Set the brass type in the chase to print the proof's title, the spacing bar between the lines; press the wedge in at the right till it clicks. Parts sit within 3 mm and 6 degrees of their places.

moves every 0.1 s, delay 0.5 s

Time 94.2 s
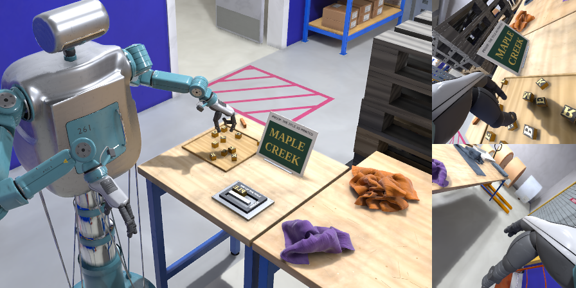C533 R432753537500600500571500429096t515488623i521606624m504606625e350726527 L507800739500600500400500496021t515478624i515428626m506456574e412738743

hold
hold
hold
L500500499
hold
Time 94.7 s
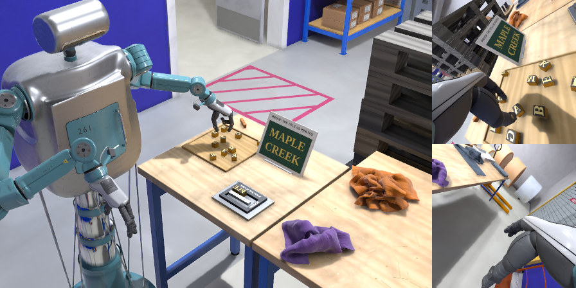C533 R432753537500600500571500429096t515488623i521606624m504606625e350727527 L506806745500600500400500504021t515478624i515428626m506456574e412741741

L500500499
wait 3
L500512500500501500500
L500522499
L500521499
L500515500t500498500i500503500
L500509500
L500505500t500494499i501507499m500500499
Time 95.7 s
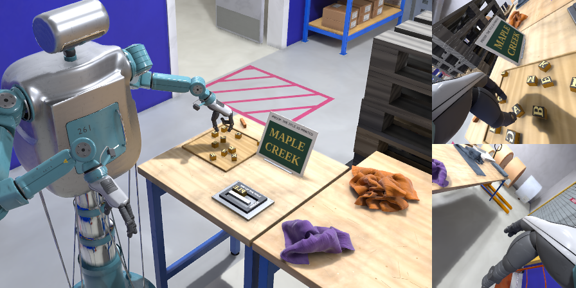C533 R432753537500600500571500429096t515488623i521606624m504606625e350727527 L506807745500600500400500504021t515478624i515428626m506456574e413742741

Lt500497500i500502500m500500501
Lt500497500i500504499m500501500
Lt500501500i500501500m500500501
Lt500497500i500504500
hold
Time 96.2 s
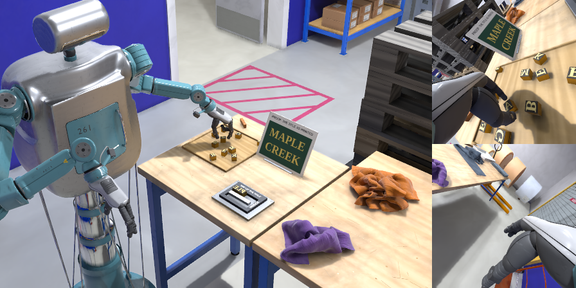C533 R432753537500600500571500429096t515488623i521606624m504606625e350727527 L506815744500600500400500505017t515476624i515431625m506456574e414745739

Li500504500
Lt500501500i499500500
Lt500497499i500504499m500500499
Lt500492498i501508497m500500497
Lt501489498i502511497
L500498500m500500497
L500487500m500500497
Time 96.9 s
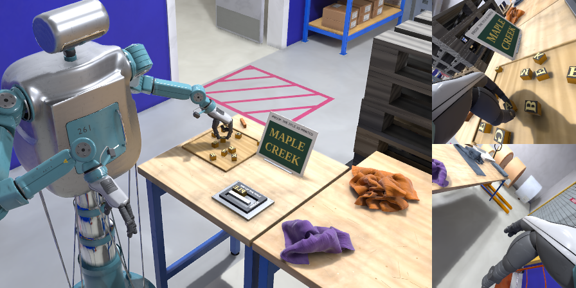C533 R432753537500600500571500429096t515488623i521606624m504606625e350727527 L506815744500600500400500505011t516472624i516436625m506457574e414745739

L501474498500499500500t500489497i501510497m500500497
L503467487500495500500m500500497
L505466473500491500500m500500497
L509475460500489500500
L511487452500488500500t501490497m500500497
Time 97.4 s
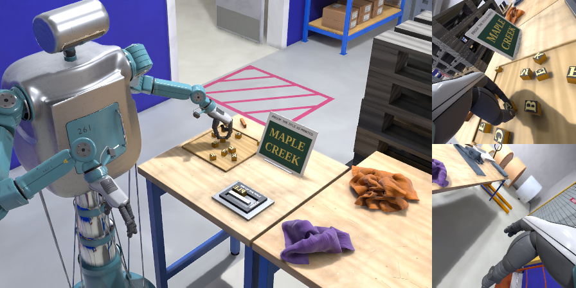C533 R432753537500600500571500429096t515488623i521606624m504606625e350727527 L506814744500600500400500505009t516471624i516437625m506456571e414744739

L512496448500488500500
L512499447500488500500m500500497
L512499447500489500500e521527470
L512499447500489500500e524521474
L512500447500489500500m500499499e526521470
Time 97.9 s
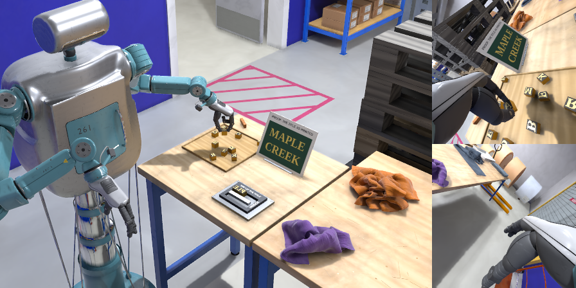C533 R432753537500600500571500429096t515488623i521606624m504606625e350727527 L509800732500600500400500492009t515471624i515437625m507456567e413750734

L512500447500488500500e528521465
L512500447500488500500e532516470
L512500447500489500500e532512468
L512500448500489500500e530512460
L511499447499489500500e531508460
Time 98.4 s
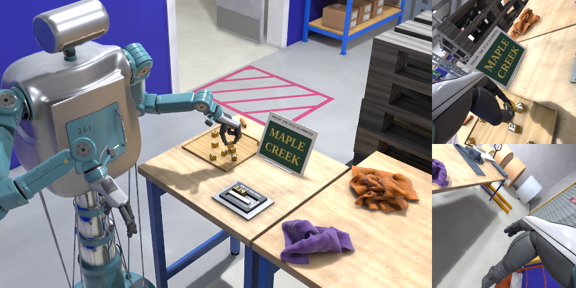C533 R432753537500600500571500429096t515488623i521606624m504606625e350726527 L515799704500600500404500471009t515471624i515437625m507456563e424764718

L511500446500489500500e533504462
L512501447500489500500e530501457
L512502448500489500500e525498451
L511505450499489500500e520495451
L508512461499490500500
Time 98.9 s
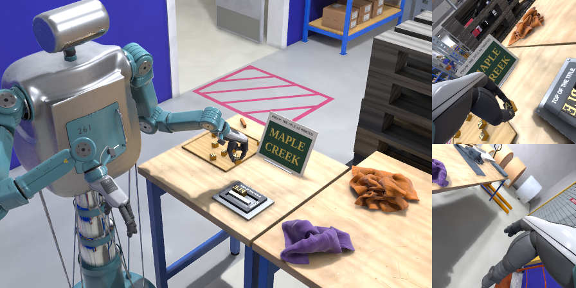C533 R432753537500600500571500429096t515488623i521606624m504606625e350727527 L521799676500600500413500451010t515471624i515437625m507455563e440771698

L505518475500492500500
L502514489
hold
L499501500499500500500
hold
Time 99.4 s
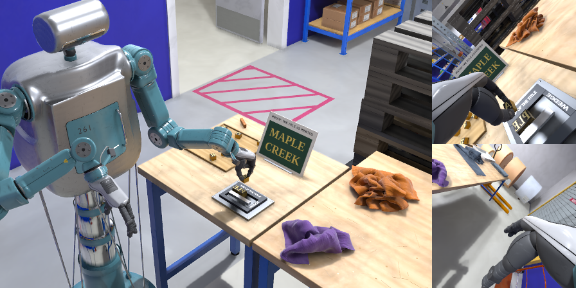C533 R432753537500600500571500429096t515488623i521606624m504606625e350726527 L526801648500600500425500434010t515471624i515437625m507455563e452770675

L500500500500500500500
L501504501
L501513501500499500500
L501517501
L500514500e502500504
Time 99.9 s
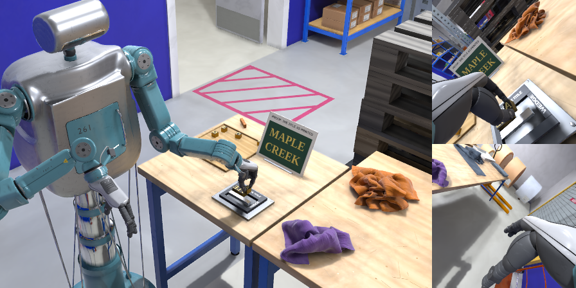C533 R432753537500600500571500429096t515488623i521606624m504606625e350726527 L527806644500600500429500430010t515471624i515437625m507455563e452769672

L500508501e504500508
L499505503e504500509
L499502504e502500507
L499500503e501500505
hold
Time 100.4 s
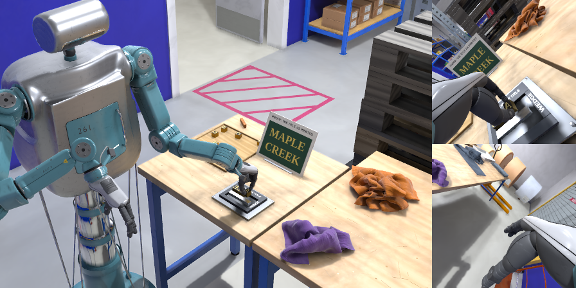C533 R432753537500600500571500429096t515488623i521606624m504606625e350726527 L528811644500600500429500429010t515471624i515437625m507455563e452769672

L500500502
hold
hold
L500500501501500500500t501494499i501505499
Lt500499500i500499500
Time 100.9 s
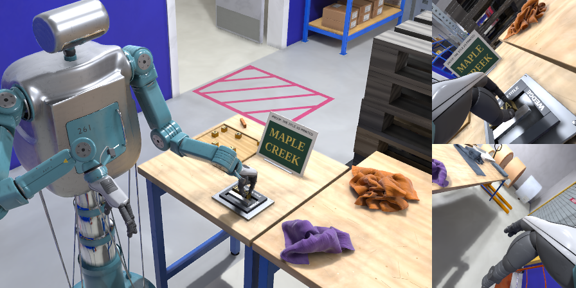C533 R432753537500600500571500429096t515488623i521606624m504606625e350726527 L527813645500600500429500429010t515471624i515437625m507455563e453769675

Lt500501500
Lt500501500i500498500
Lt500502500i500498500
hold
hold
hold
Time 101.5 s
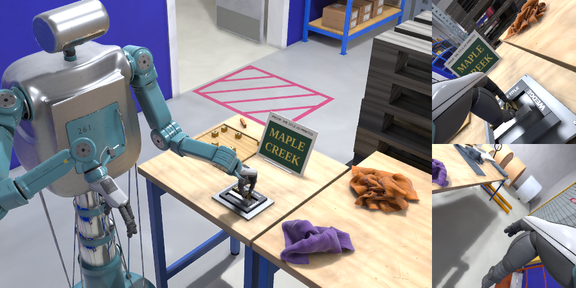C533 R432753537500600500571500429096t515488623i521606624m504606625e350726527 L527813646500600501429501429012t516473624i515436625m507455563e453769675

L500497500
L499491500
L499482502500503500500t500503500i500496500m500501502
L499472506500510500500i500495500m500501506
L497472519500518500500i500495500m500502507
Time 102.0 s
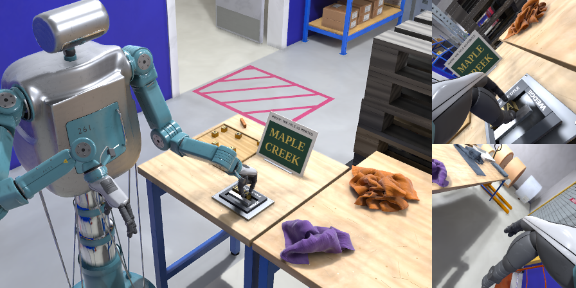C533 R432753537500600500571500429096t515488623i521606624m504606625e350726527 L527813646500600501429501429015t516475624i515434625m507455563e453769675

L494480538500525500500m500501507
L492489552500530501500m500500506
L491495557500531501500e479486581
L491498557500531500500
L491499556500531500500
